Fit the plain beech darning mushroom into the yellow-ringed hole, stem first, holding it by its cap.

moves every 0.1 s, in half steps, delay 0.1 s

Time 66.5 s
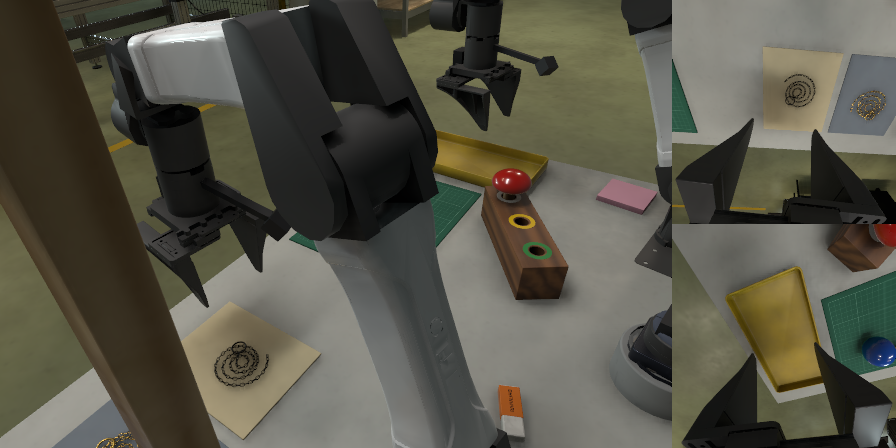C535 R568591452501600498428499430075 L462592348501600500428501430075

hold
L506500508502502504500
L516498522503506508500
L533498545509514514500
L551498569515522519500
L565500584521526521500
L572502590526528522500
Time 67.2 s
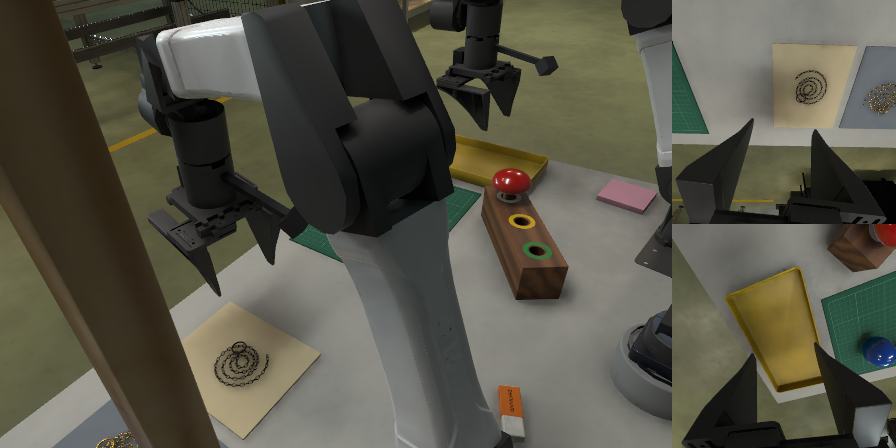C535 R568591452501600498428499430075 L468593357494600505422499437075

L579504588527528521500
L588504585527528521500
L596504579530528518500
L602506571529528515500
L606508564531528514500
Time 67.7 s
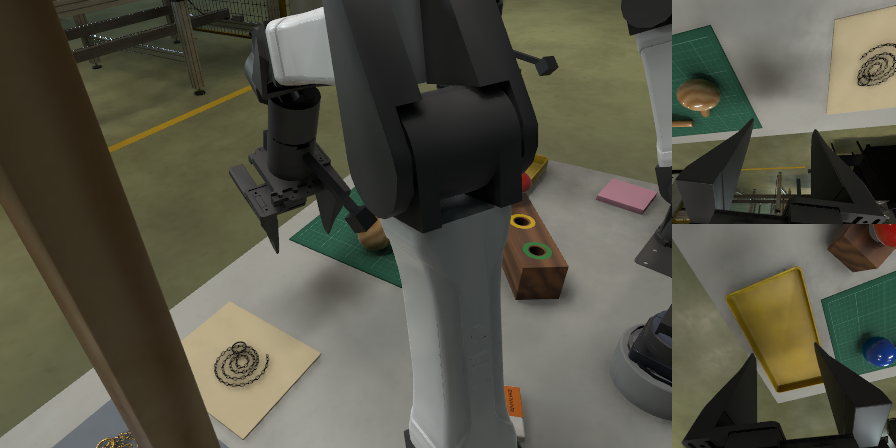C535 R568591452501600498428499430075 L485595375484595527411498455075

L609512558530526511500
L602516547529524509500
L587518537524520505500
L564516524519514503500
L542514516511508502500
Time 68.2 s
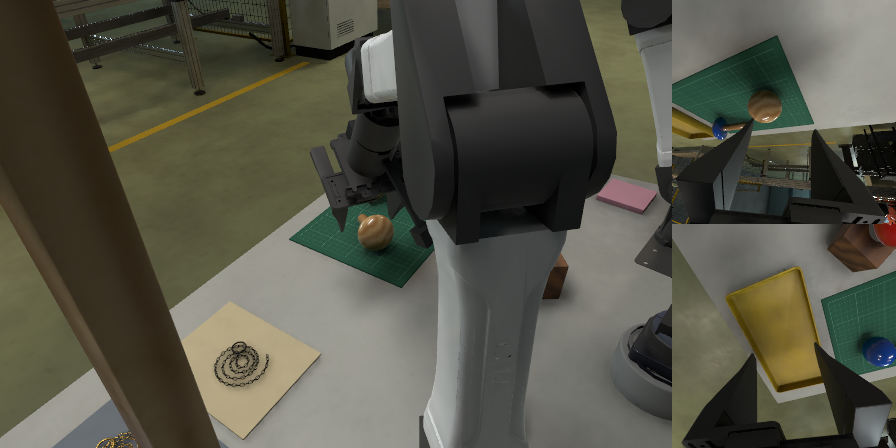C535 R568591452501600498428499430075 L506598386485587548404499472075

L522508509
L510502504
hold
hold
L502502501
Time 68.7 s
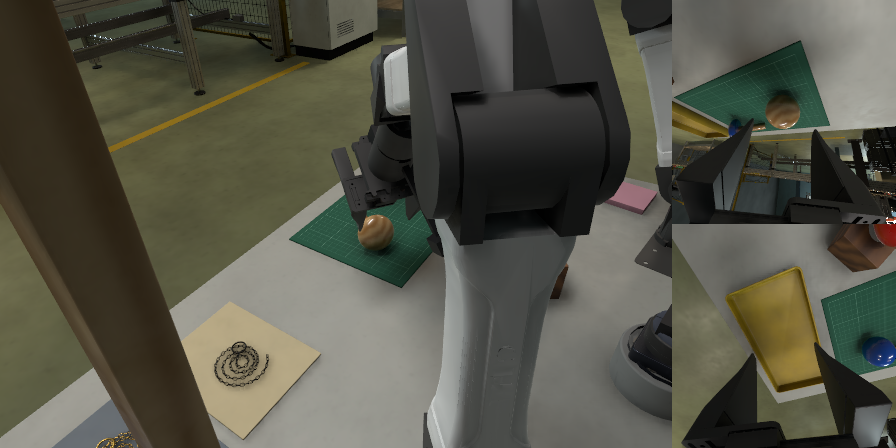C535 R568591452501600498428499430075 L510600388486585551403500474075

L496508510500502500500
L493516520
L491532532498504499500
L487542539498504499500
L484548542500504500500
L484550542
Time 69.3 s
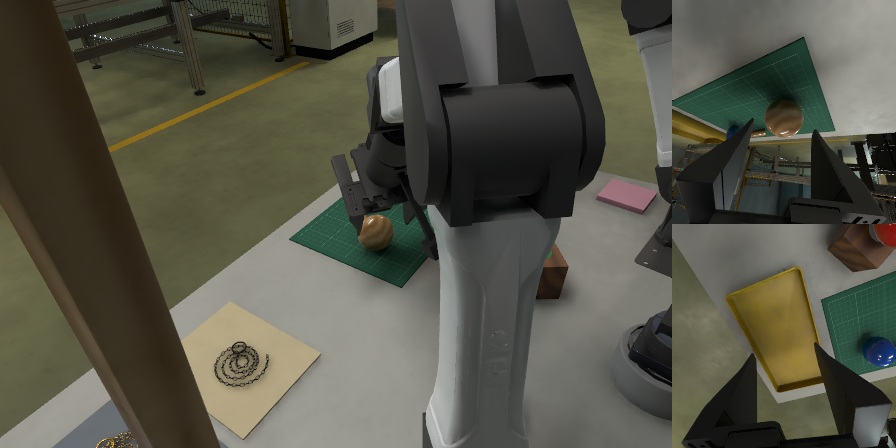C535 R568591452501600498428499430075 L508605392487586550403500476075

L487546539
L488538535
L492528527
L493518520
hold
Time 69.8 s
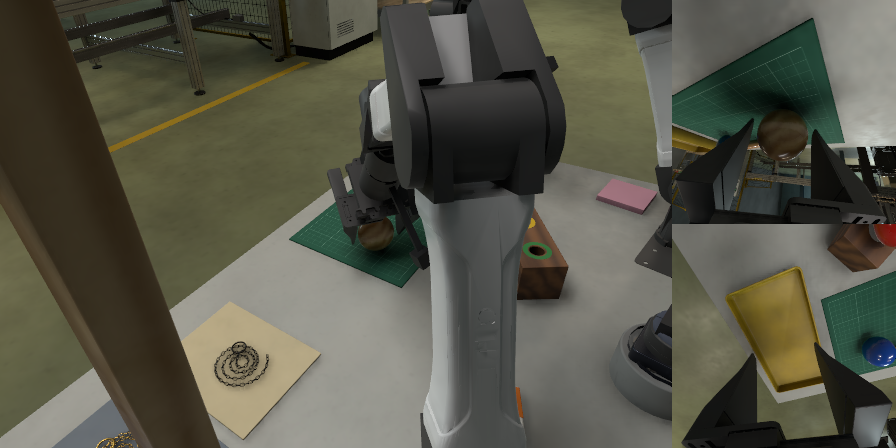C535 R568591452501600498428499430075 L507614398487586550403499477075

L496504510
hold
L496502510503500500460
L496502510503500500460
L498502509503502500460
L498504506500502500490
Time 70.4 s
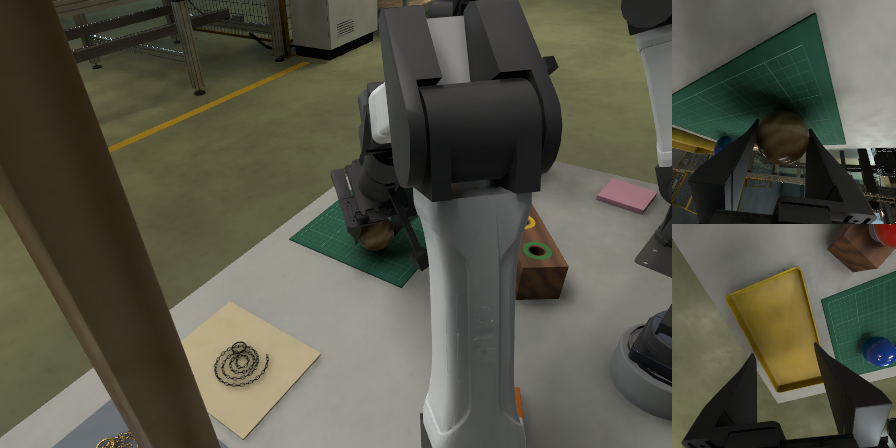C535 R568591452501600498428499430075 L506614398487585550403500476058

L498488506503500500490
L496460507504500501490
L498430506
L496404507
L496396510
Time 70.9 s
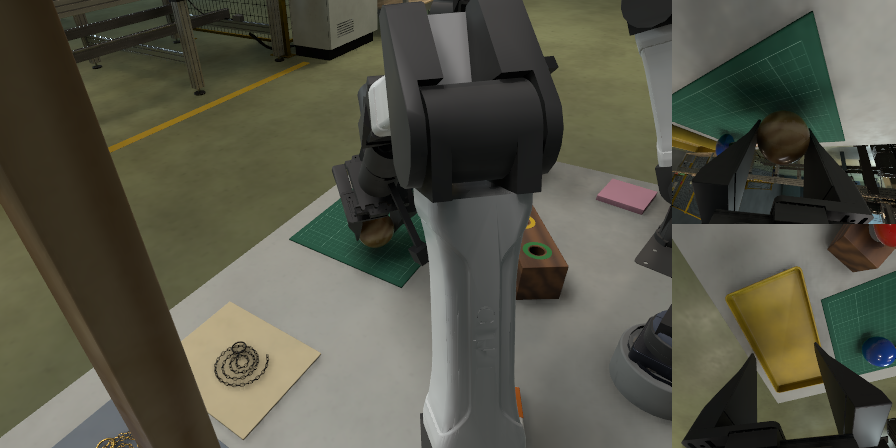C535 R568591452501600498428499430075 L506609398488586549403499477058

L498410511
L498432509
L498454506
hold
L499474504
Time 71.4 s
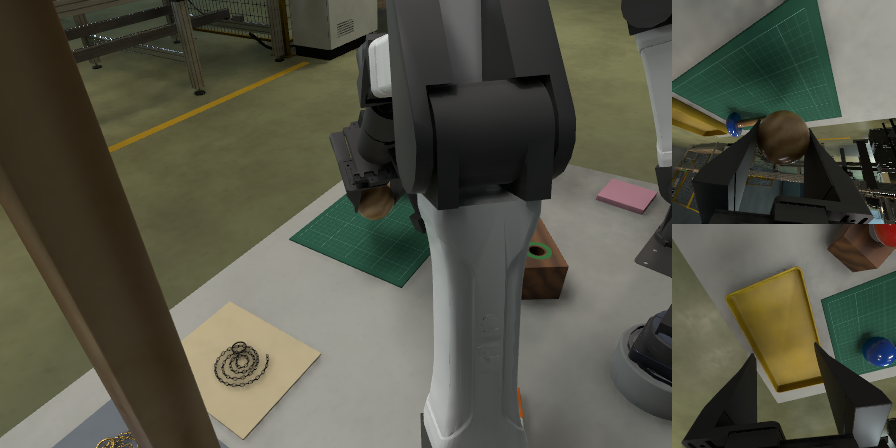C535 R568591452501600498428499430075 L506599398488586550403499477058

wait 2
L498476509
L498476509507500501500
hold
L501476508503502503500
L508476509500508506500
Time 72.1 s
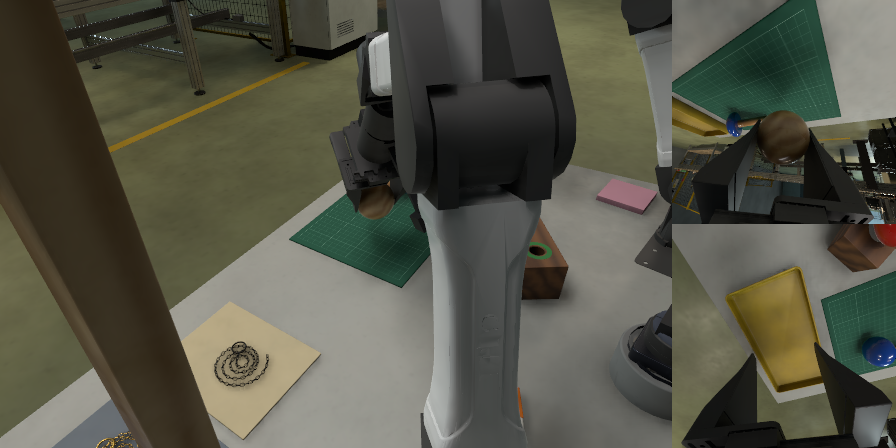C535 R568591452501600498428499430075 L507598398488586550403499477058

L511468512497516513500
L519458512491526519500
L526452510487534523500
L529452504485538527500
L528458501485538527500
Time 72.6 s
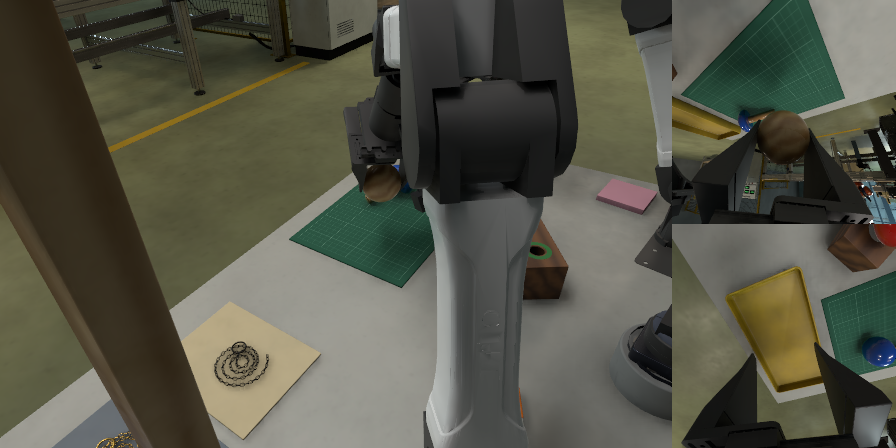C535 R568591452501600498428499430075 L510590399486587547401486495058

L527462500486538528500
L527464500486538528500
L527464500486540528500
L528466498486540528500
L527470497488540526500
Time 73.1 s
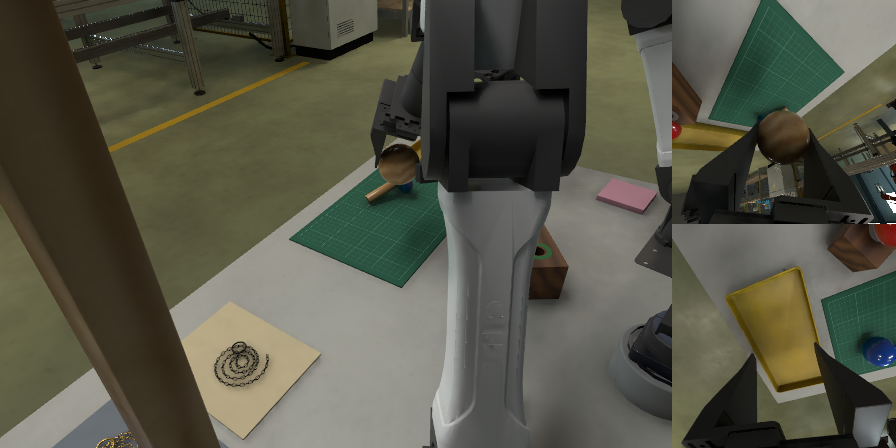C535 R568591452501600498428499430075 L516582398481589542408469524058

L527474497486540528500
L527476500486540528500
L527476500486540528500
L528476498488538526500
L528476498488538526500
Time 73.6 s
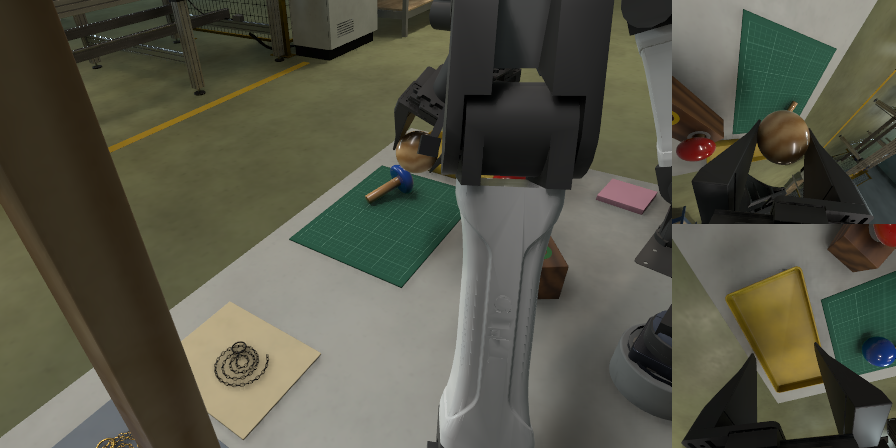C535 R568591452501600498428499430075 L522578397476589539426458552058

L530478499486538528500
L528480501485540527500
L528482501485540527500
L528482501486540528500
L528482501486540528500
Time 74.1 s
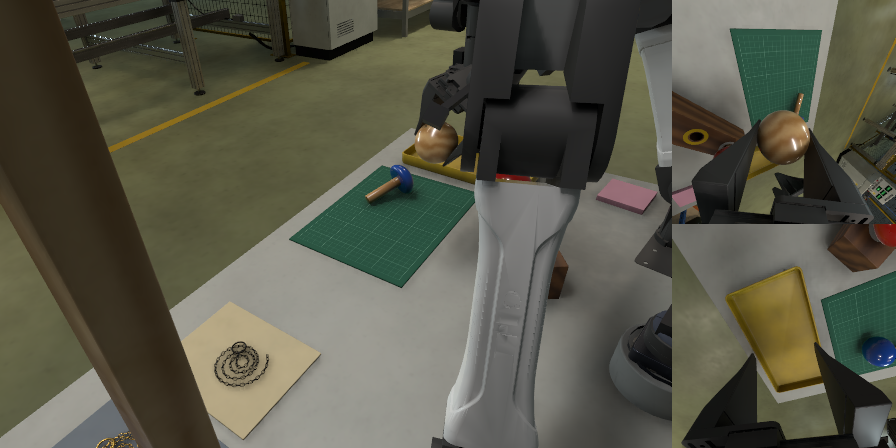C535 R568591452501600498428499430075 L528574396471588537452453574058

L530484502486540528500
L531486504486540528500
L533486502486538528500
L534486503486538528500
L536486502486538528500
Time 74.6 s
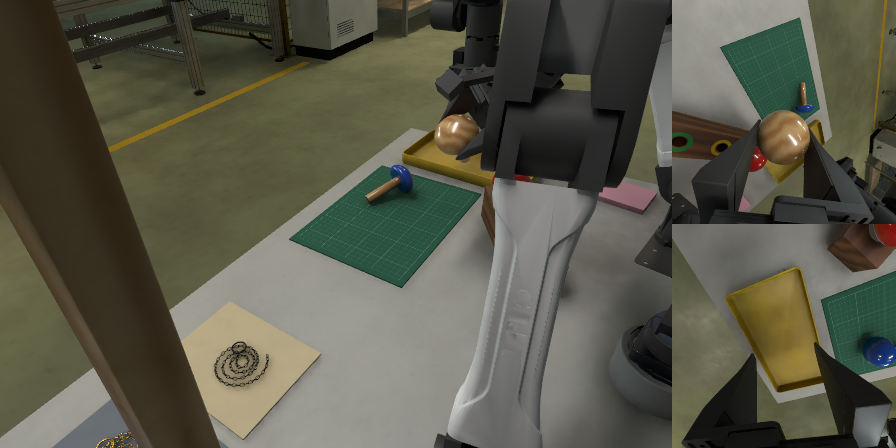C535 R568591452501600498428499430075 L534571396465586537483456588058

L537488503486540528500
L536492502486540528500
L536496502485538529500
L535502499484538531500
L537508498481538531500
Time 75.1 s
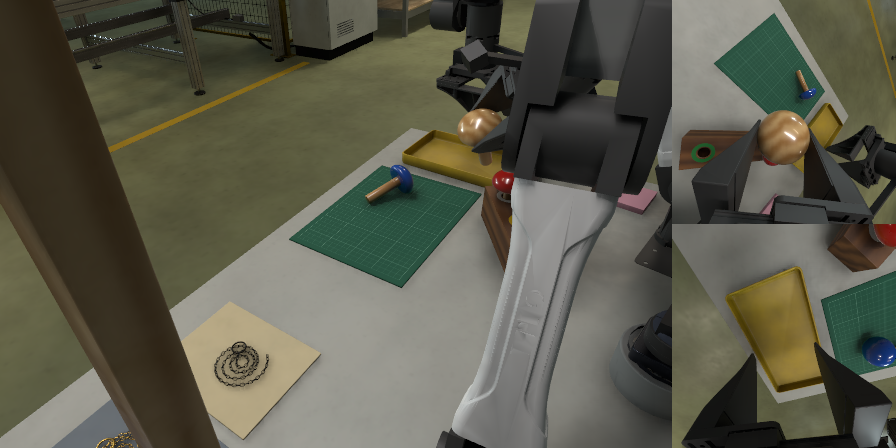C535 R568591452501600498428499430075 L542569396460583538516465592058

L540510497484538531500
L542514497482538532500
L544518499482538532500
L545520497484540531500
L543520493485540532500
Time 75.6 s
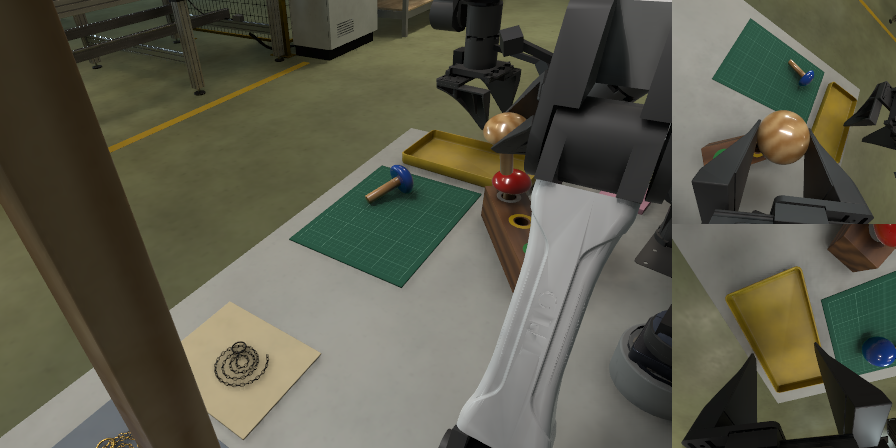C535 R568591452501600498428499430075 L551571396456580541546481587058

L545520491488540532500
L543520490491538529500
L536524489492532525500
L526526488494526519500
L515522489498518514500
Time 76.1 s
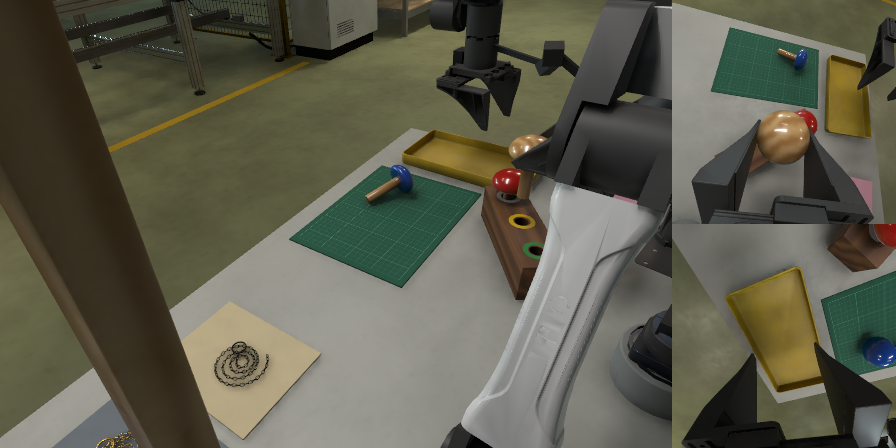C535 R568591452501600498428499430075 L559579394452575545568500573058

L506514490501512508500
L501504493
L501496496505504504500
L501492498
hold
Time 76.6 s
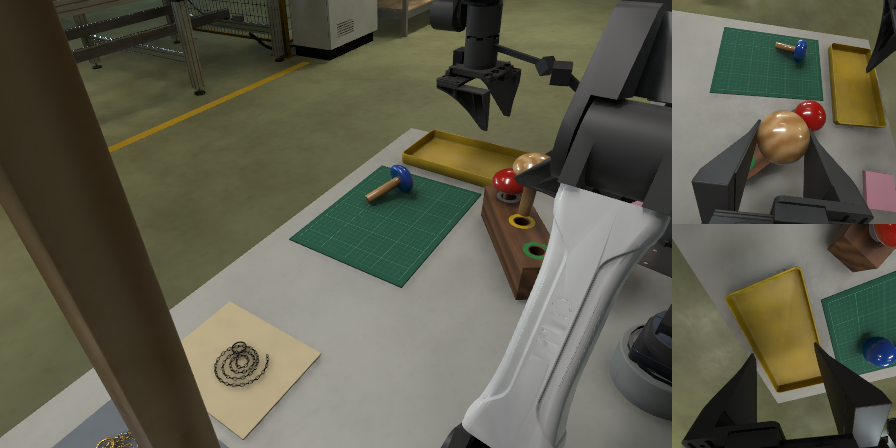C535 R568591452501600498428499430075 L560583392451574546571504570058

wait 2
L496490502501502498500
L490496502500500497500
L493502502498500496500
L493506502
L492506503
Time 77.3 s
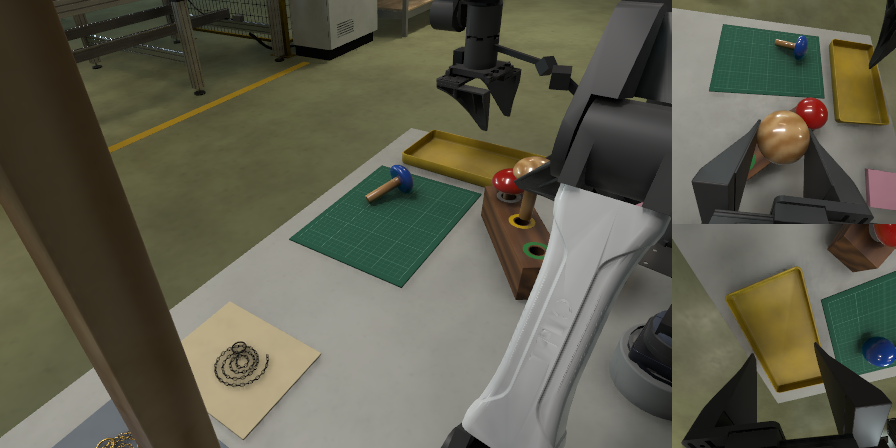C535 R568591452501600498428499430075 L560585392452576544571505570058

L495508503
L496506502501500498500
L497506503
L497508503500500500500
L499510502
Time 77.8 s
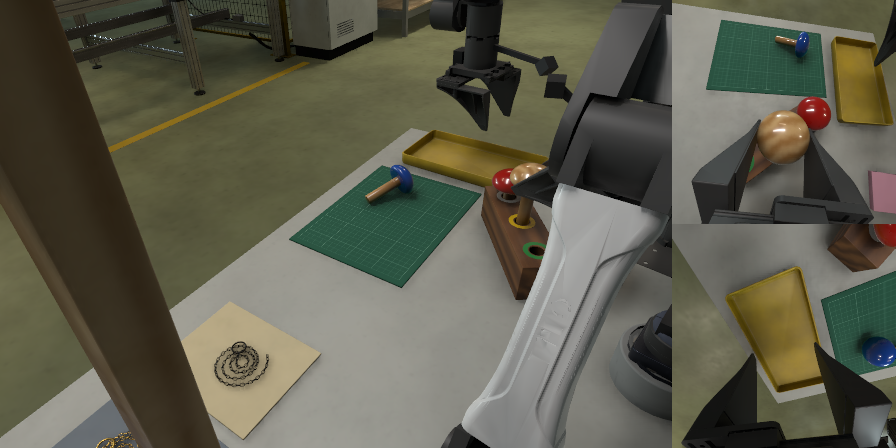C535 R568591452501600498428499430075 L559587393452576545571504570058

L497522503
L496532502
L496530502
hold
L497514503
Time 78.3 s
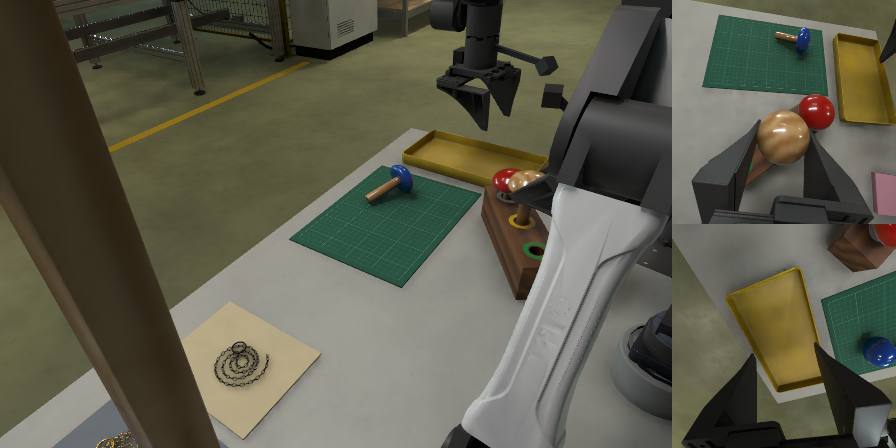C535 R568591452501600498428499430075 L559590393452576545571503570058

L497512503496500502500
hold
hold
L499518502499500502500
L499530502
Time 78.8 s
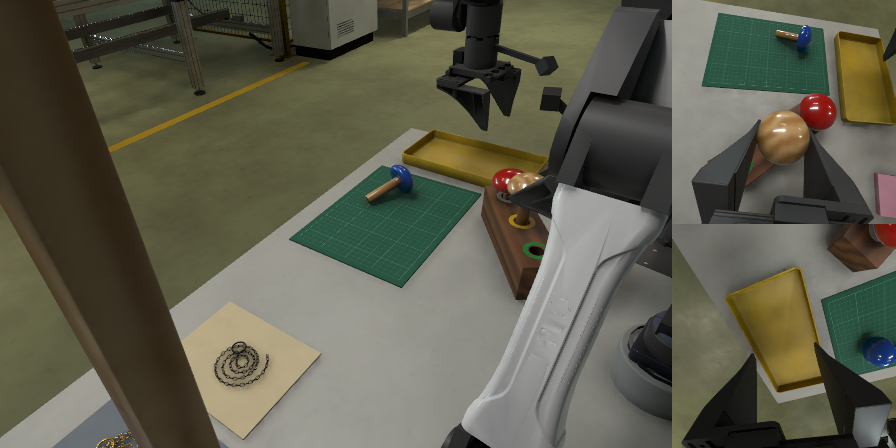C535 R568591452501600498428499430075 L559591393452576544571504570058

L497546500
L496554499
L496550499
L494540500
hold
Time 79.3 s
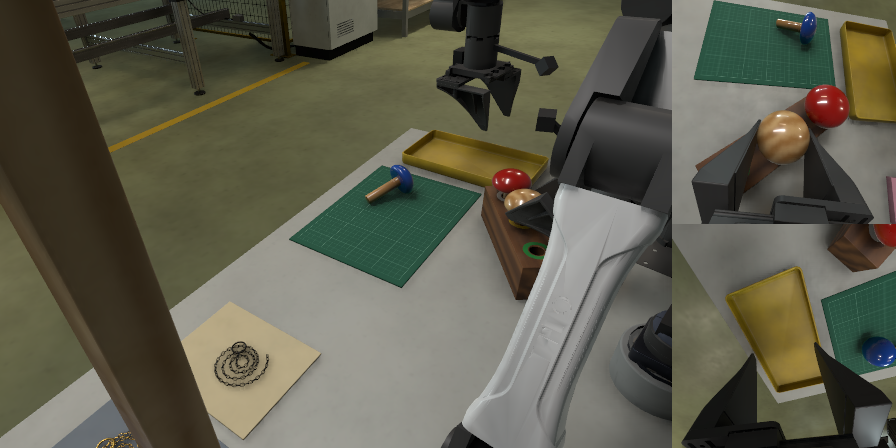C535 R568591452501600498428499430075 L559599393452576544571504570058

hold
hold
L496518499497500500512
hold
hold
hold
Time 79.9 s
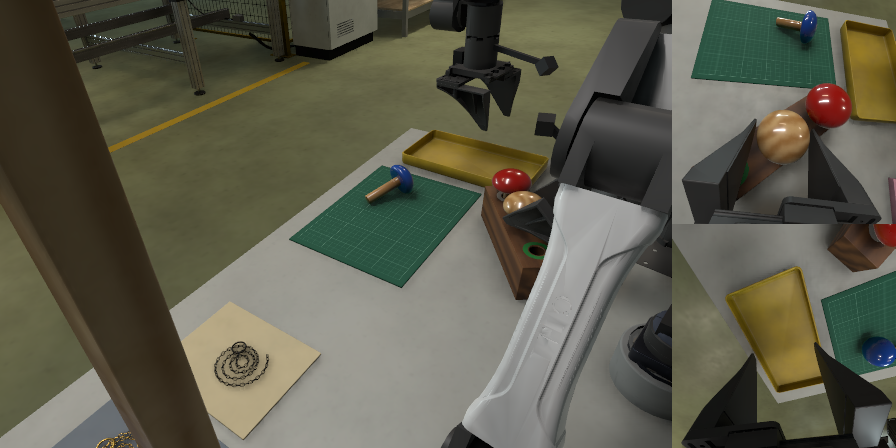C535 R568591452501600498428499430075 L559600393452576545571503570070

L501506498
L505494497500500500500
L515472489501500498505
L526444483
L537418474505500497500
L539402471
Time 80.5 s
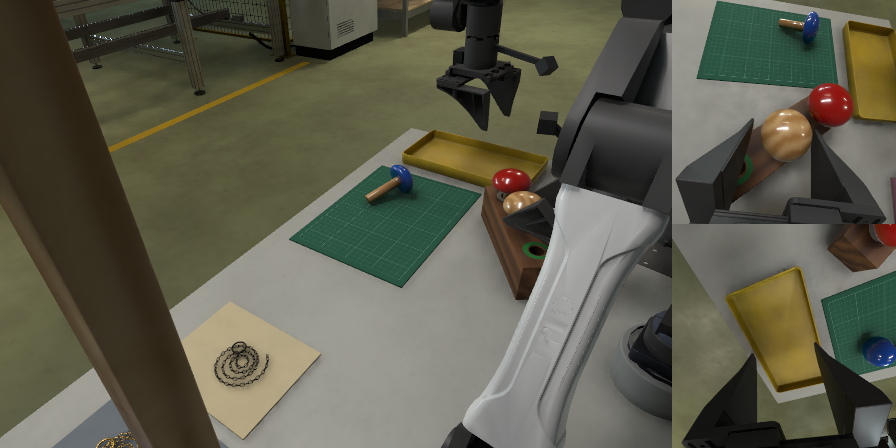C535 R568591452501600498428499430075 L561596391451576544571505570075

L534400471504500498500
L528408477503500500500
L520428483
L514458491
L505482497500500500500
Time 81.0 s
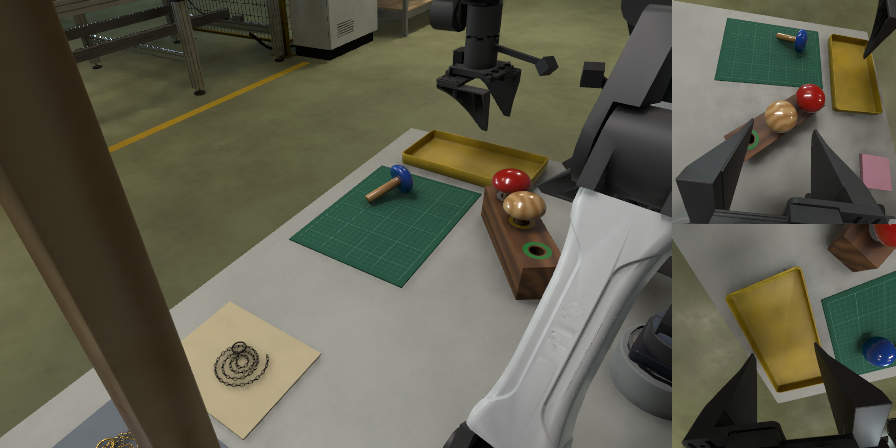C535 R568591452501600498428499430075 L567579386452575545571503570075

hold
hold
L506502500
hold
hold
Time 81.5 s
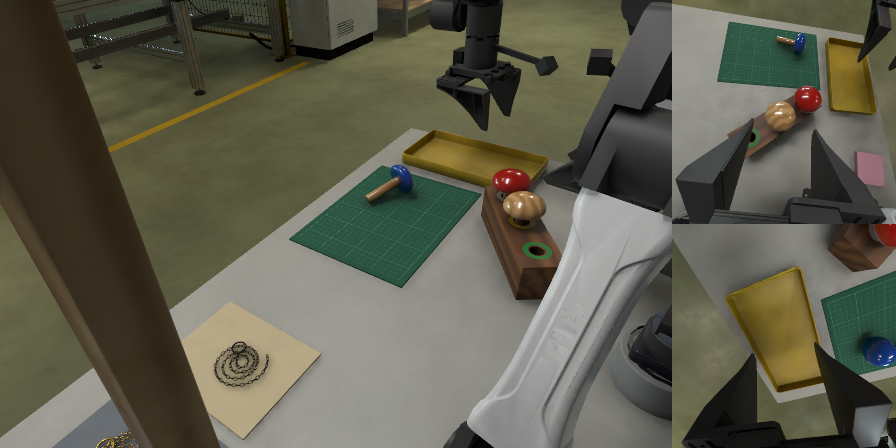C535 R568591452501600498428499430075 L567578385452575545571503570075

hold
hold
hold
hold
hold
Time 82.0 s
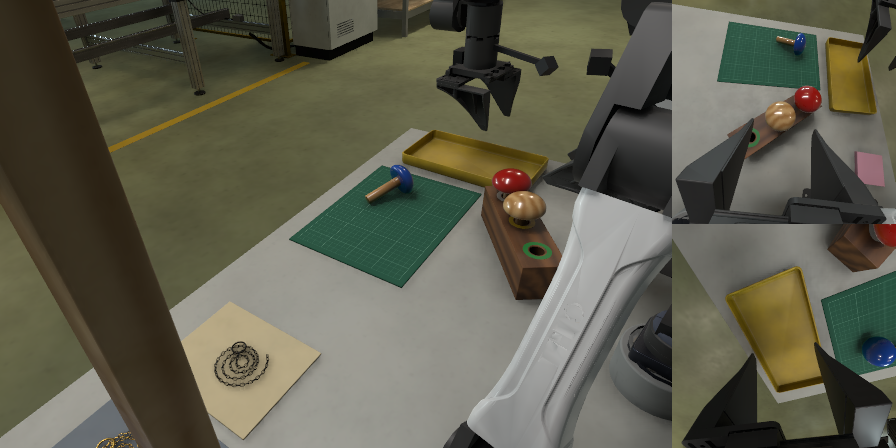C535 R568591452501600498428499430075 L567578385452575545571503570075

done
